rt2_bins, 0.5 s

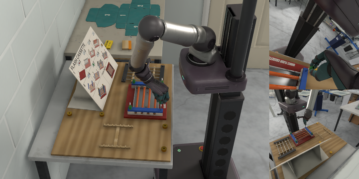R 247 23 123, -3 2 -100, -91 42 3, 6, tips 15 35 124, 24 56 125, 6 56 125, -11 43 56, -22 42 51. Base. Camera 482 1424 1345, -6 -77 -63, -100 9 -1

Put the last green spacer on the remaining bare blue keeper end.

0 128 128 119 128 128 128 255 127 127 128 128 128 128 128 127 127 128 128 128 128 128 128 128 128 128
